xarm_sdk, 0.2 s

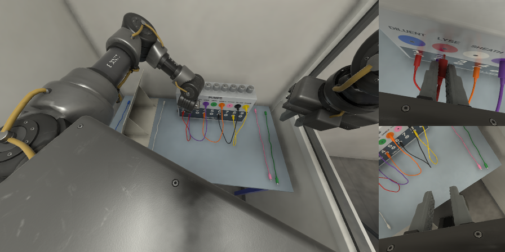R 388 -109 1352, 34 0 -94, 0 -100 0, 25. L 550 262 1024, 52 22 -82, 37 -93 -1, 13. Base. Head 28 58. Camera 111 32 1608, 46 25 -85, 47 -88 0
right.set_servo_cartesian([388.2, -109.1, 1351.7, -179.8, -20.1, -0.2])
right.set_gripper_position(191)
left.set_servo_cartesian([550.4, 262.1, 1024.4, -179.4, -34.6, 21.5])
left.set_gripper_position(98)
base.move(0.0, 0.0, 0.0)
head.move(28.0, 58.3)

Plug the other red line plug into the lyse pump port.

left.set_servo_cartesian([553.6, 264.3, 1028.0, -179.4, -34.6, 21.5])
left.set_gripper_position(52)
head.move(28.0, 58.1)
